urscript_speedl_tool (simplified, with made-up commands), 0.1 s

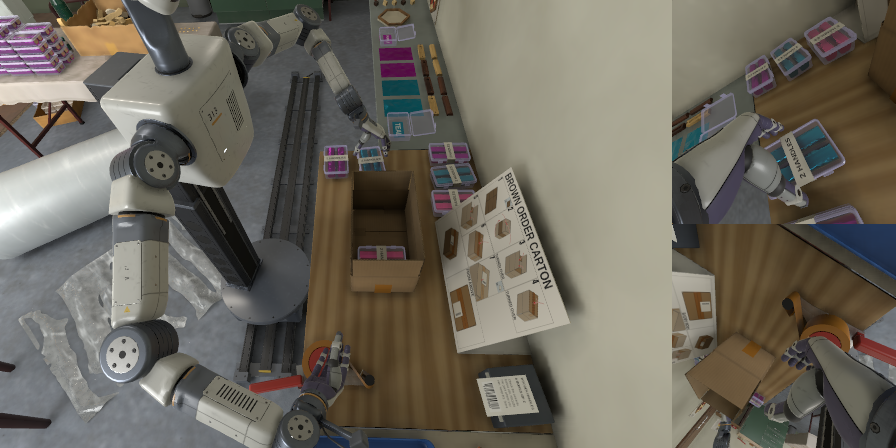R -23 747 185, 25 2 97, 11 99 -5, 70, tips 15 4 124, 21 89 125, 4 89 125, -12 90 122, -27 89 109. L 89 848 894, -13 98 -13, -98 -15 -10, 96, tips 15 11 123, 21 -104 125, 4 -106 126, -13 -107 122, -28 -104 103. Base. Camera 1719, -4 82 56, 100 5 0

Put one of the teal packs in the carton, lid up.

right: speedl(in_tool([0.000, 0.000, 0.000, 0.00, 0.00, 0.00]), a=5)
right: rq_move(69)
right: set_thumb([0.000, 0.000, 0.000])
right: set_index([0.000, 0.000, 0.000])
right: set_middle([0.000, 0.000, 0.000])
right: set_ring([0.000, 0.000, 0.000])
right: set_little([0.000, 0.000, 0.000])
left: speedl(in_tool([-0.004, -0.011, 0.094, 0.00, 0.00, 0.00]), a=5)
left: rq_move(0)
left: set_thumb([0.000, 0.000, 0.000])
left: set_index([0.000, 0.000, 0.000])
left: set_middle([0.000, 0.000, 0.000])
left: set_ring([0.000, 0.000, 0.000])
left: set_little([0.000, 0.000, 0.000])
set_base([0.000, 0.000, 0.00])
